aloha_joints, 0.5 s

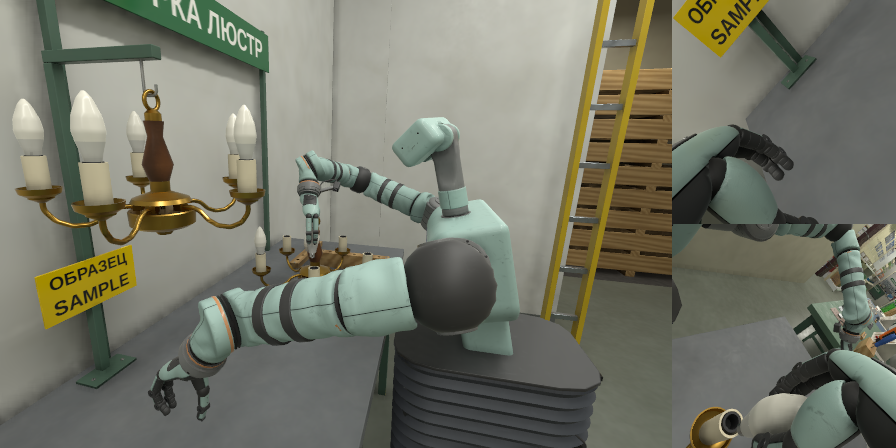R joints 115 47 -68 96 148 -81 -8, 441 37 249, 2 -2 -100, -28 96 -3, 29, tips 13 17 104, 21 58 106, 5 58 106. L joints 46 113 -50 107 104 -37 30, 498 482 86, 0 -1 -100, -100 0 0, 45, tips 12 -10 104, 20 -68 105, 6 -68 105. Torso joints 154. Base. Camera 162 852 498, 25 -94 -24, -97 -26 2
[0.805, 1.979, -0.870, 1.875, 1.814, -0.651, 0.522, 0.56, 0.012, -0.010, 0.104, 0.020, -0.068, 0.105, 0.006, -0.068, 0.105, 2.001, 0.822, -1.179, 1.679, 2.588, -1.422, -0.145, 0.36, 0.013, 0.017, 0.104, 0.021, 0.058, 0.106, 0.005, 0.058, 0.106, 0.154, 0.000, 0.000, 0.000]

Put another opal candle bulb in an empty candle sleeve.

[0.805, 1.979, -0.870, 1.875, 1.814, -0.650, 0.522, 0.56, 0.012, -0.011, 0.104, 0.020, -0.069, 0.105, 0.005, -0.068, 0.105, 1.986, 0.800, -1.174, 1.702, 2.570, -1.401, -0.156, 0.17, 0.014, 0.027, 0.103, 0.020, 0.053, 0.104, 0.005, 0.054, 0.104, 0.154, 0.000, 0.000, 0.000]
